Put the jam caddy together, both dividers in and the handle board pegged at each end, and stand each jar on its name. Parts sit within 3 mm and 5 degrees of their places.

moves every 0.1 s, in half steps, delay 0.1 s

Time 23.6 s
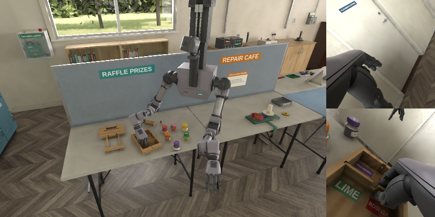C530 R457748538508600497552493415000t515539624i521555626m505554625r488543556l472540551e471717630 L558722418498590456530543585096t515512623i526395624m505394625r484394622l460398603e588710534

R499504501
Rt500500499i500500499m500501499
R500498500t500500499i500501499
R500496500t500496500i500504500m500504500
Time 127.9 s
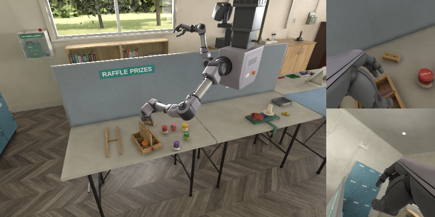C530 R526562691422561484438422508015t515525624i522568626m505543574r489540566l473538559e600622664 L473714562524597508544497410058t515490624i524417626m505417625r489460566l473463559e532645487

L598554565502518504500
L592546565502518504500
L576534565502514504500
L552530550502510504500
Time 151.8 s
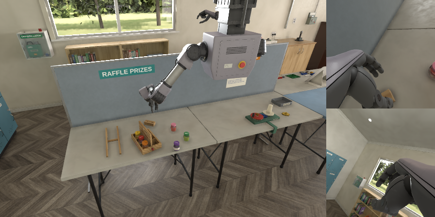C530 R581536700427561532453422542015t515525624i522568626m505543574r489540566l473538559e627596636 L475710612510597479456485412058t515490625i524417625m505417625r489460566l473462559e484634530

B496519460
B497514472
B498508485
hold
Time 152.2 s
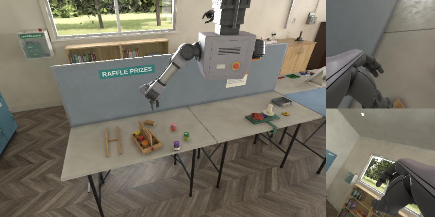C530 R590536699430561538457422546015t515525624i522568626m505543574r489540566l473538559e629596630 L476710620508597478448486416058t515490625i524417625m505417625r489460566l473462559e477634538

hold
hold
L500500500
hold
hold
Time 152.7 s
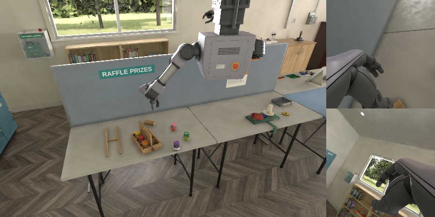C530 R590536699430561538457422546015t515525624i522568626m505543574r489540566l473538559e629596630 L476710620508597479448486416058t515490625i524417625m505417625r489460566l473462559e478634538

L515506489501508499500
L534512474503516497500
L555520458503526494500
L567524450503534494500
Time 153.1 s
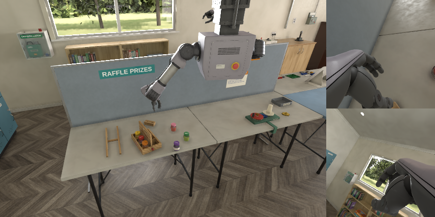C530 R590536698430561538457422546015t515525624i522568626m505543574r489540566l473538559e629596630 L483713615508597479438488422058t515490625i524417625m505417625r489460566l473462559e480635534

L581528441504542493500
L591532434502544491500
L595532429504546490500
L592532432504546490500
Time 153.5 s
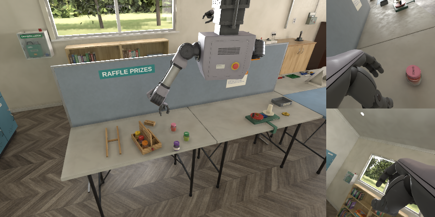C530 R590536699431561538457422546015t515525624i522568626m505543574r489540566l473538559e629596630 L502720601506598480416495447058t515490625i524417625m505417625r489460566l473462559e490641527

L579532440502542491500
L569530452501534493500
L540532471501520496500
L515536487
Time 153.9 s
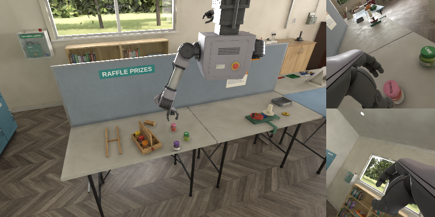C530 R590536698431561538457422546015t515525624i522568626m505543574r489540566l473538559e629596630 L516727590506598480405500469058t515490625i524417625m505417625r489460566l473462559e502646524

L503524497500502500500
hold
hold
hold
hold
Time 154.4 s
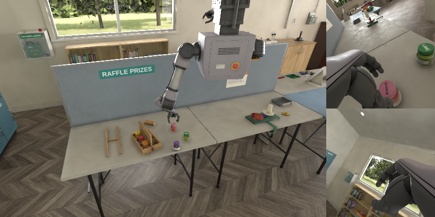C530 R590536699430561538457422546015t515525624i522568626m505543574r489540566l473538559e629596630 L516730590506598480405500470058t515490625i524417625m505417625r489460566l473462559e504647525

hold
L500518500t500496500i500504500m500504500
L500534500t500493500i499507500m500507500
L501536501t500490500i499510500m500510500
L500530500500500500500t500489500i499510500m500510500
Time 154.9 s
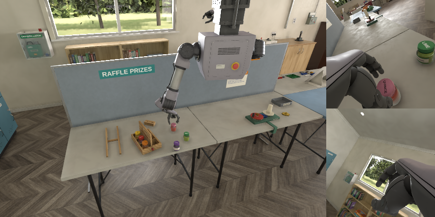C530 R590536699431561538457422546015t515525624i522568626m505543574r489540566l473538559e629596630 L516734590506598480405500470048t515485625i523422625m505422625r489460566l473462559e506648528

L500518500t500496500i500505500m500505500
Lt500501500i500501500m500500499
Lt501494499i500503500m500502499r500500499l500500499
L499502499t501486497i500506499m500505498r500500497l500500497
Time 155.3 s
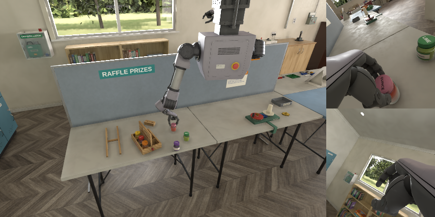C530 R590536699431561538457422546015t515525624i522568626m505543574r489540566l473538559e629596630 L516737590506598480405500470040t515482625i523427626m505427625r489460566l473462559e507649529

Lt502482496i499508498m500507498
L500498500r500500497l500500498
L500482500t501483496i499510498m500509498r500500497l500500498
L496464499500502500500l500500498
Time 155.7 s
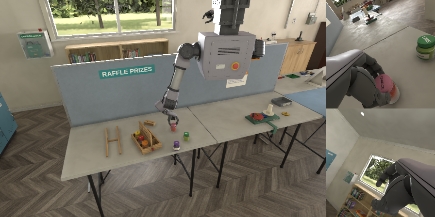C530 R590536699431561538457422546015t515525624i522568626m505543574r489540566l473538559e629596630 L516736590506598480405500470037t515479624i523427625m505428625r489460562l473462556e506648528

L476450491500512500500r500500497l500500498
L454444485500524500500l500499498
L435458479500534500500t502483497r500499497l500499498
L422474472499540499500
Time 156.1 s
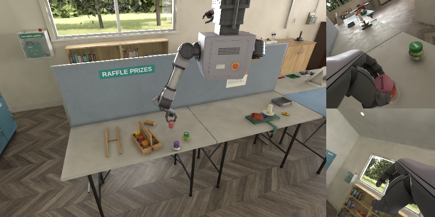C530 R590536699430561538457422546015t515525624i522568626m505543574r489540566l473538559e629596630 L507726587502598480401500486037t514480624i523427625m505429625r489460559l473461553e496644526

L409482469499546499500r500499498l500499498
L397480465500552500500
L394478465500554500500
L395478464500554500500m500508498r500499499l500499499
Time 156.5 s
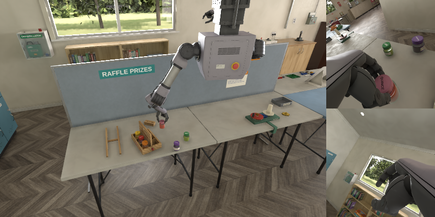C530 R590536698430561538457422546015t515525624i522568626m505543574r489540566l473538559e629596630 L485722579496598481403500524037t514480624i523428625m505429625r488459557l472460551e485638530

L395480464499554501500
L398482463499550501500
L415498468500540500500
L432516470500528500500
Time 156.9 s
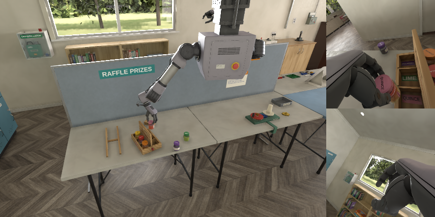C530 R590536699430561538457422546015t515525624i522568626m505543574r489540566l473538559e629596630 L463719572489598484418501557037t514480624i523428625m505429625r488458556l472459551e479634533

L458526481499512501500
L474528487
L488518495
hold
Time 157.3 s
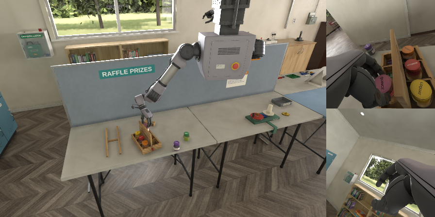C530 R590536699431561538457422546015t515525624i522568626m505543574r489540566l473538559e629596630 L457724568488598484421501562037t514480624i523428625m505429625r488458556l472459551e480636536

hold
hold
L503516500501502501500
L503534503
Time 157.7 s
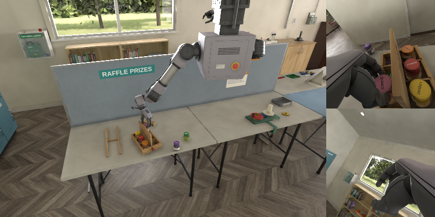C530 R590536699430561538457422546015t515525624i522568626m505543574r489540566l473538559e629596630 L457725568487598484422500562037t514480624i523428625m505429625r488458556l472459551e481637537

L503544503
L500540503
L500534500
L500524500
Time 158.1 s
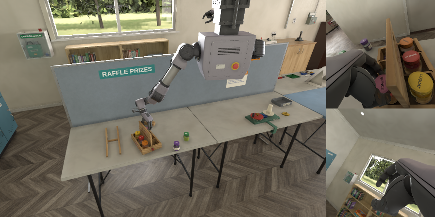C530 R590536699431561538457422546015t515525624i522568626m505543574r489540566l473538559e629596630 L457734569488598484422500562037t514480624i523428625m505429625r488458556l472459551e487641545

hold
L500502500
hold
hold
Lt502486498i499507499m500506499r500499500
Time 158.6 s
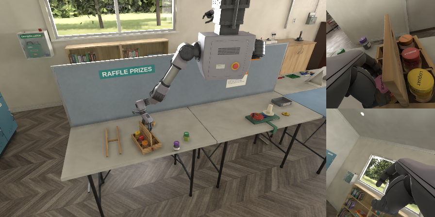C530 R590536699430561538457422546015t515525624i522568626m505543574r489540566l473538559e629596630 L457736569487598485422500562037t515480624i523428625m505429625r488458556l472459551e487641546

Lt501495500i500502500m500502500r500499500
Lt500501500i500499500m500499500r500501500
L500502500r500501500
Li500499500m500499500
Lt500500499i500499500m500499500
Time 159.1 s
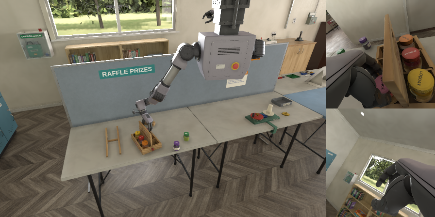C530 R590536699430561538457422546015t515525624i522568626m505543574r489540566l473538559e629596630 L457736569487598485422500562040t515482625i523426625m505428625r488458556l472459551e487641546

Lt500503500i500497500m500497500
Lt500506500i501494500m500492500r500501503l500501502
Lt500508500i501492500m500490500r500501505l501502505
Lt500505500r500500506l501503505
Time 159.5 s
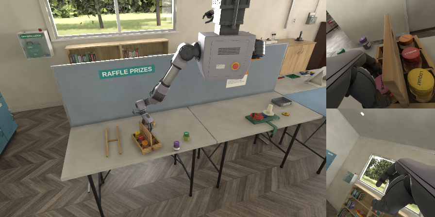C530 R590536699431561538457422546015t515525624i522568626m505543574r489540566l473538559e629596630 L457736569487598485422500562050t515486624i523422625m505422625r488459558l472460552e488641547

Lr500501506l500502505
Lr500501505l500501504
L500496500l500500503
L500484500
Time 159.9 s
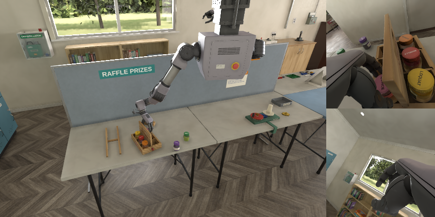C530 R590536699431561538457422546015t515525624i522568626m505543574r489540566l473538559e629596630 L457736569487598485422500562058t515490624i524417625m505417625r489460565l473463558e487641546

L500468500r500500501
L501454501
L514448502500498500500
L544454499500488500500
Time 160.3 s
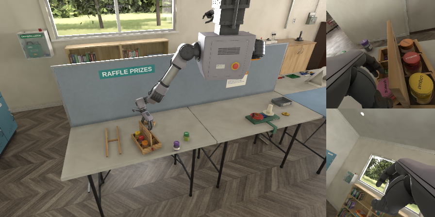C530 R590536699430561538457422546015t515525624i522568626m505543574r489540566l473538559e629596630 L458728569487598485422499562058t515490624i524417625m505417625r489460566l473463559e483638537

L576472494499476499500
L601488487500468497500
L614500482501462499500
L619506479500458500500
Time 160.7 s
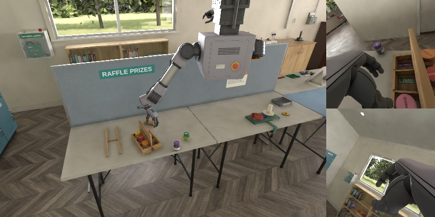C530 R590536699430561538457422546015t515525624i522568626m505543574r489540566l473538559e629596630 L475722567490598482412499547058t515490624i524417625m505417625r489460566l473463559e483635523

L618506481500458497500
L619506479500458497500
L617506479501460499500
L618506481501460499500
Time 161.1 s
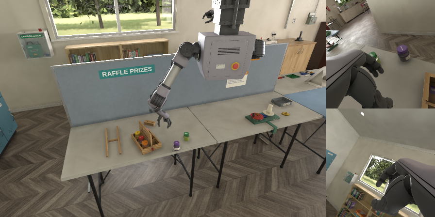C530 R590536699430561538457422546015t515525624i522568626m505543574r489540566l473538559e629596630 L501723562496598480402499518058t515490624i524417625m505417625r489460566l473463559e492636510

L618506481500460500500
L615504481499460499500
L611504480500462497500
L598506482501466499500
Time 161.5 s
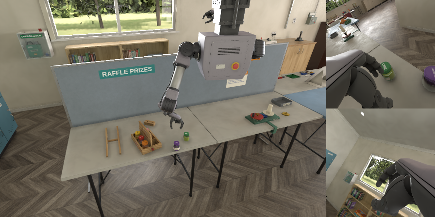C530 R590536699430561538457422546015t515525624i522568626m505543574r489540566l473538559e629596630 L527724558502598479401500487058t515490624i524417625m505417625r489460566l473463559e512638498

L583510486500472500500
L548522492500484500500
L518532498
L501522499
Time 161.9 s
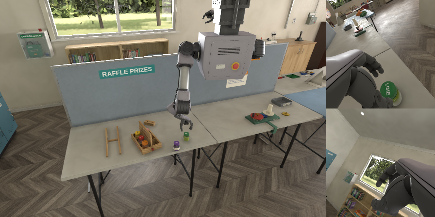C530 R590536699431561538457422546015t515525624i522568626m505543574r489540566l473538559e629596630 L542728555506598480404500471058t515490624i524417625m505417625r489460566l473463559e526638495

hold
L500500500500498500500
L500500500
L500500500500500500500
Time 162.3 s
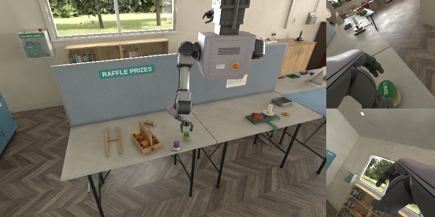C530 R590536699431561538457422546015t515525624i522568626m505543574r489540566l473538559e629596630 L542730555506598480405500470058t515490624i524417625m505417625r489460566l473463559e526638495

L500502500t500498500i500502500m500502500
L499516501t500494500i500505500m500505500
L499530501t500491500i499508500m500508500
L501534501t500490500i499510500m500510500
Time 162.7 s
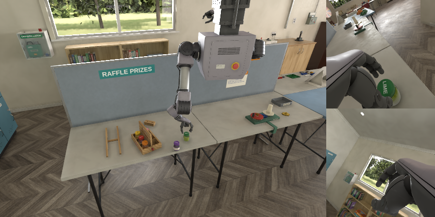C530 R590536699431561538457422546015t515525624i522568626m505543574r489540566l473538559e629596630 L542733555506598480404500470048t515485624i523422625m505421625r489460566l473463559e526640497

L500530500t500491500i500505500m500505500
L500518500t500502500i500505500m500505500
Lt501498499i500502499m500502499
L500502500t501491498i500506499m500505498r500500498l500500498
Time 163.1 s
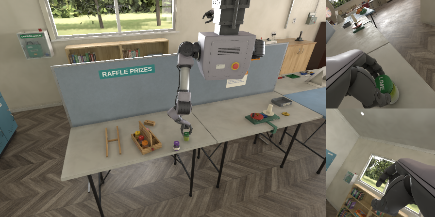C530 R590536699431561538457422546015t515525624i522568626m505543574r489540566l473538559e629596630 L542737555506598480405500470040t515483624i523428625m505428625r489460566l473463559e527641499

Lt501482497i499507499m500506498r500500497
Lt501482497r500500497l500500497
L500498500t501482496i499509498m500507498r500500497
L500482500m500508498r500500497l500500498
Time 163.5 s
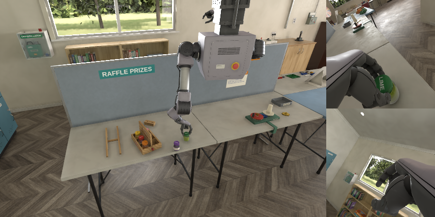C530 R590536699430561538457422546015t515525624i522568626m505543574r489540566l473538559e629596630 L542737555506598480405500470037t515480624i523428625m505428625r489460563l473463556e527641499

L494464500500502500500i499510498r500500497l500500498
L473450500500512500500r500500497l500500498
L452448499500522500500
L429460500500532500500t502483497r500499497l500499498
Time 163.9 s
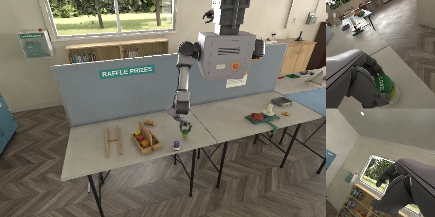C530 R590536699431561538457422546015t515525624i522568626m505543574r489540566l473538559e629596630 L536728555504598480402500479037t515480624i523428625m505428625r489460559l473463554e520638496

L416478499500538500500
L404484501500544500500
L391482501500548500500r500499499l500499499
L385482501500550500500
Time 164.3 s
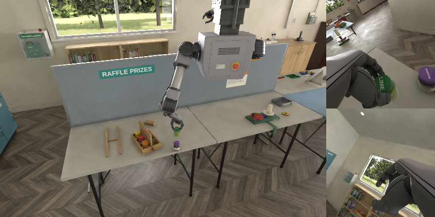C530 R590536699431561538457422546015t515525624i522568626m505543574r489540566l473538559e629596630 L515723555497598480401500511037t515480624i523428625m505428625r488459557l473461552e500636503

L387482499500552500500
L390482499499550501500r500499499l500499499
L385482498499552501500
L384482499500552500500
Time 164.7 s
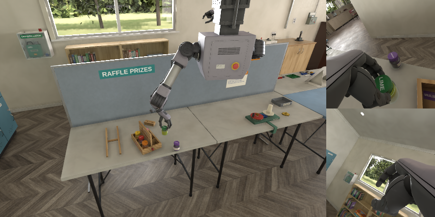C530 R590536699430561538457422546015t515525624i522568626m505543574r489540566l473538559e629596630 L490720556490598483413500548037t515480624i523428625m505428625r488457556l472460551e485632511

L391486498500548500500
L408500494499538501500
L432518489499524501500
L457528488499512501500
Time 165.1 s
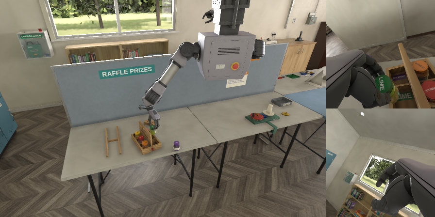C530 R590536699431561538457422546015t515525624i522568626m505543574r489540566l473538559e629596630 L469720555486598486430500571037t515480624i523428625m505428625r488457555l472460551e480630517

L474528490
L491518495
L498506496501500501500
hold
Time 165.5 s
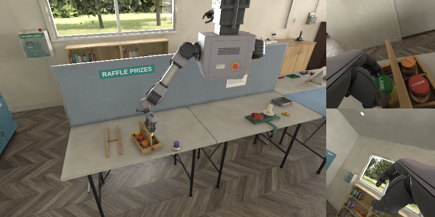C530 R590536699431561538457422546015t515525624i522568626m505543574r489540566l473538559e629596630 L466724553485598486431500572037t515480624i523428625m505428625r488457555l472460551e481632519

hold
hold
hold
L500516500
L500534500
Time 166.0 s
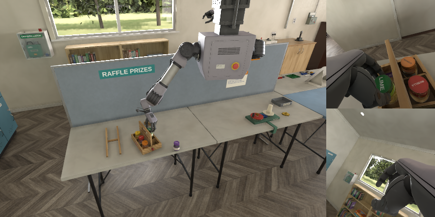C530 R590536699430561538457422546015t515525624i522568626m505543574r489540566l473538559e629596630 L466724553485598486431500572037t515480624i523428625m505428625r488457555l472460551e482633519

L501542501
L501542501
L500534500500500500500
L503522500
